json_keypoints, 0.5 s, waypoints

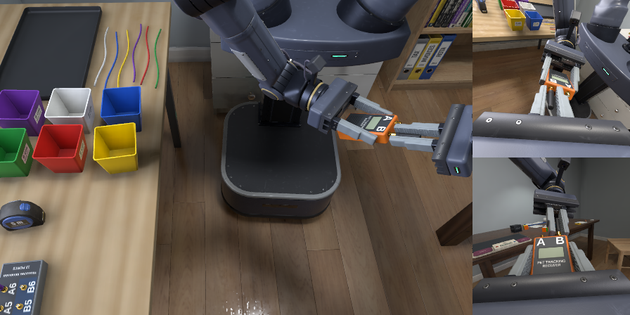R 438 87 188, 57 82 6, 82 -57 0, 60. L 475 113 212, -48 -69 -55, -87 44 21, 16. Camera 882 -180 733, -55 0 -83, -3 100 2
{"right": {"points": [368.9, -11.1, 180.9, 405.1, 109.8, 187.7, 470.3, 64.2, 187.9]}, "left": {"points": [532.6, 195.3, 277.5, 459.8, 120.6, 215.5, 491.0, 104.8, 208.1]}}

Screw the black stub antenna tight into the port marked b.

{"right": {"points": [369.1, -11.7, 181.7, 409.3, 106.4, 188.5, 466.3, 66.5, 188.7]}, "left": {"points": [533.2, 194.7, 278.6, 467.2, 106.9, 227.2, 484.9, 117.9, 198.1]}}
